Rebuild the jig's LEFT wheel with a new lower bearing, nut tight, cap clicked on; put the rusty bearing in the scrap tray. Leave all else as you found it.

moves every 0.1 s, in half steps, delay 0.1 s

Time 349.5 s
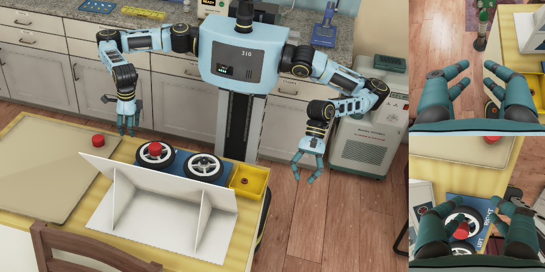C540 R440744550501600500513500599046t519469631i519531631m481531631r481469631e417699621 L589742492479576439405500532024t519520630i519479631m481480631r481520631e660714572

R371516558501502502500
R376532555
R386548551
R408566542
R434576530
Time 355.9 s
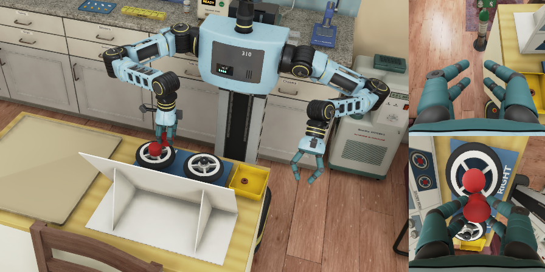C540 R480741533500600501515499599027t520479630i519523630m481520630r481480630e429701591 L589742492479576439405500531024t519520630i519479631m481480631r481520631e660713572

R633506445
R624510450
R609512455
R583510467
R557508478t498530485i501454469m501456470r501543472
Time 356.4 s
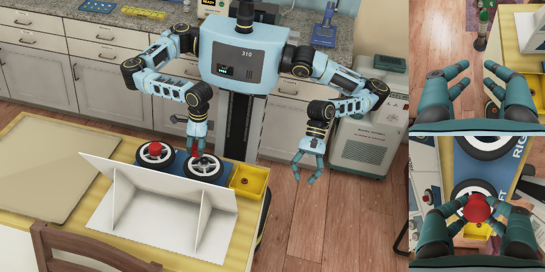C540 R505742522500600501515499599027t520479630i519523630m481520630r481480630e447701573 L589742492479576439405500531024t519520630i519479631m481480631r481520631e660714572

R530504488i501454469m501456470r501543472
Rt498528487i501456472m501459473r501540475
Rt499523491i501463480m501465481r501533482
Rt499521492i502464482m502467483r502532484
R499500503i502464482m502467483r502532484
Ri502464482m502467483r502532484
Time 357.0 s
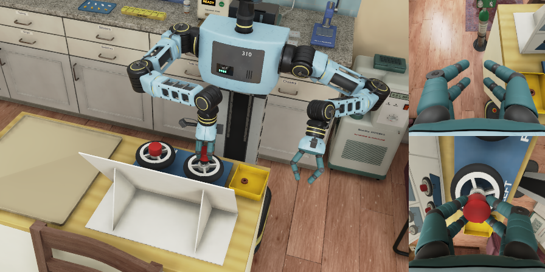C540 R510743519500600500515500599028t519478630i519523631m481520630r481480630e454701570 L589742492479576439405500532024t519520630i519479631m481480631r481520631e660714572

Ri502464481m502467482r502532483
Ri502464481m502467482r502532483
R495500503i502464481m502467482r502532483
Ri502464481m502467482r502532483
Ri502464481m502467482r502532483
Ri502464481m502467482r502532483
Ri502464481m502467482r502532483
Ri502464481m502467482r502532483
Ri502464481m502467482r502532483
R498500504i502464481m502467482r502532483
R497502507i502464481m502467483r502532483
R497506507i502464481m502467483r502532483
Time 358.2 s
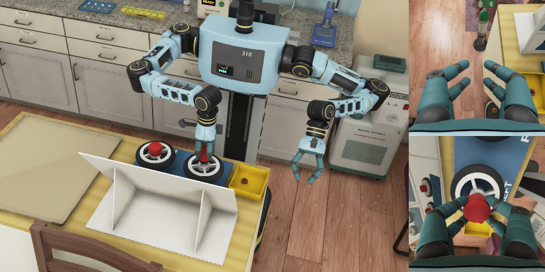C540 R510743519501600500515500599028t519478630i519523631m481520630r481480630e453701570 L589742492479576439405500532024t519520630i519479631m481480631r481520631e660714572

R496510505i502464481m502467483r502532483
R498514504i502464481m502467483r502532483
R498514504i502464481m502467483r502532483
R499514503i502464481m502467483r502532483
R499514503i502464481m502467483r502532483
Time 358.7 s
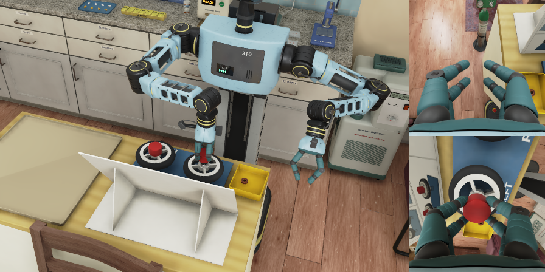C540 R510746520500600500515500599028t519478630i519523631m481520630r481480630e453702570 L589742492479576439405500532024t519520630i519479631m481480631r481520631e660714572

R499514503i502464481m502467483r502532483
R499514503i502464481m502467483r502532483
R499514503i502464481m502467483r502532483
R498514501i502464481m502467483r502532483
R498516501i502464481m502467483r502532483
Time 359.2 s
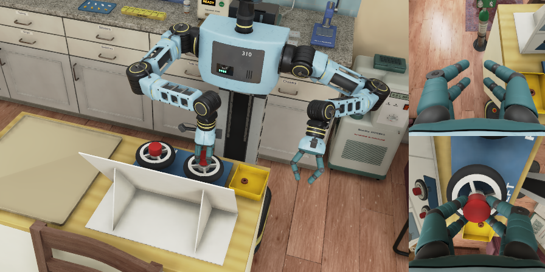C540 R510749520500600500515500599028t519478630i519523631m481520630r481480630e453704570 L589742492479576439405500532024t519520630i519479631m481480631r481520631e660714572

R498516504i502464481m503467483r503532483
R498514504i502464481m503467483r503532483
R499512503i503464481m503467483r503532483
R499510503i503464481m503467483r503532483
R499508503i503464481m503467483r503532483
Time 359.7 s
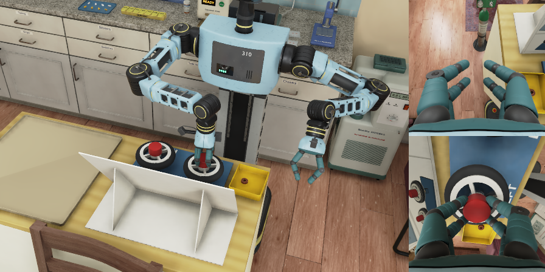C540 R510752520501600500515500599028t519478630i519523631m481520630r481480630e452705571 L589742492479576439405500532024t519520630i519479631m481480631r481520631e660714572

R499508503i503464481m503467483r503532483
R499508503i503464481m503467483r503532483
R499510503t498523490i503462479m503465481r503534481
R498512501t498527488i502458475m503461477r503538477
R498516501t498529486i502455470m502458472r502542473
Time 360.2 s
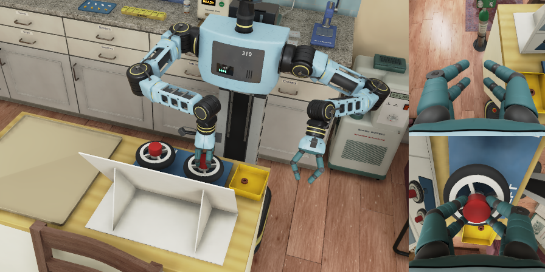C540 R510753520501600500515500599028t519478630i519523630m481520630r481480630e453706571 L589742492479576439405500532024t519520630i519479631m481480631r481520631e660714572

R498518501t499531485i502454468m502456470r502543471
R497520502i502454468m502456470r502543471
R497524502t500531484i500455471
R497524502
R498526501
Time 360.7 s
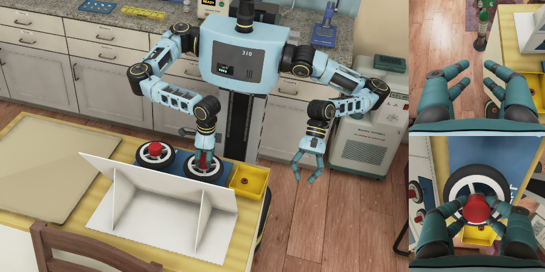C540 R510753520501600499515500599027t520479630i519522630m481519630r481480630e453706571 L589742492479576439405500532024t519520630i519479631m481480631r481520631e660713572

R498530501
R498532501
R497500499
hold
hold
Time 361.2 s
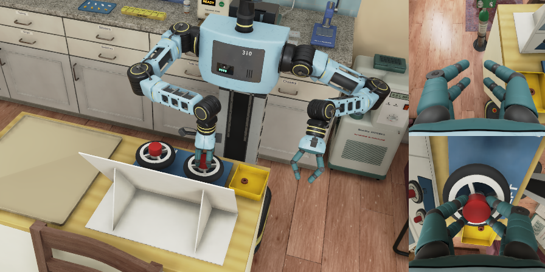C540 R510753520500600500515500599027t521479629i519522630m481519630r481480630e453706571 L589742492479576439405500532024t519520630i519479631m481480631r481520631e660713572

L498498501
R498502504
hold
R498500504
R498494504
R498492504
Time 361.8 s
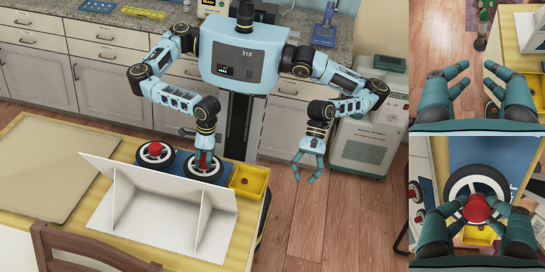C540 R510753520501600500515500599027t521479629i519522630m481519630r481480630e453706571 L589742492479576439405500532024t519520630i519479631m481480631r481520631e660714572

Rt498528486i500457473m500459473r500541474
Rt498523491i500463481m500465481r500534482
Rt498526488i500459476m500462476r500538477
Rt498529486i500456472m500458472r500541473
Rt498531484i500454470m500456470r500543471
